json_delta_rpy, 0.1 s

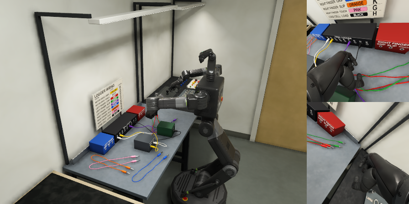R 400 -388 999, 0 0 -100, 100 8 0, 16, tips 17 25 106, 17 69 107, 6 44 74, -10 40 66, -22 39 60. L 462 28 919, 5 -35 -94, -76 -63 19, 16, tips 17 -25 106, 17 -69 108, 6 -44 74, -10 -41 66, -22 -40 59. Base. Camera -294 1739 1947, 36 -83 -43, -92 -39 -1

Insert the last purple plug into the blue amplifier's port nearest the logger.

{"left": {"position": {"x": -16.4, "y": -16.8, "z": -0.3}, "rotation": {"roll": 0.4, "pitch": -1.3, "yaw": -6.2}}}
